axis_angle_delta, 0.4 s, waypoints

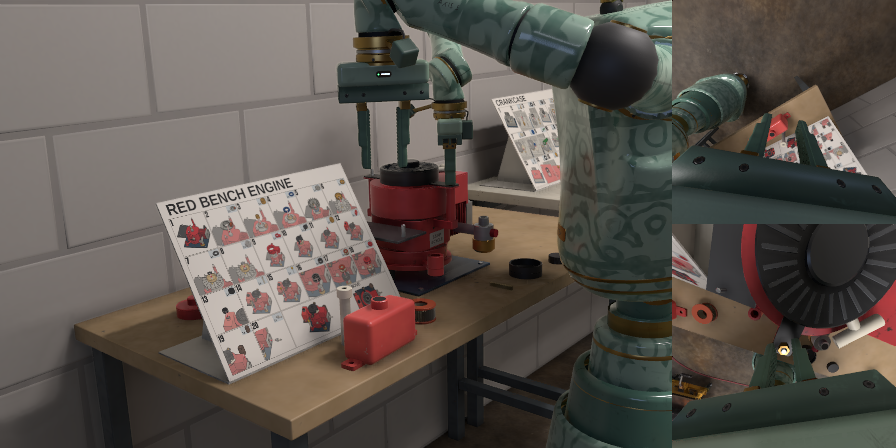R 342 -153 979, 0 0 -100, -8 -100 0, 22. L 468 399 1111, 1 -1 -100, 100 10 1, 34. Base. Camera 458 1359 1263, 8 -97 -24, -100 -7 -5

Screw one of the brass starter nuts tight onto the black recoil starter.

right position: 0.0 0.0 0.1; rotation: 0.00 0.00 1.00 51.4
left position: 0.0 0.0 0.0
base: 0.0 0.0 0.0
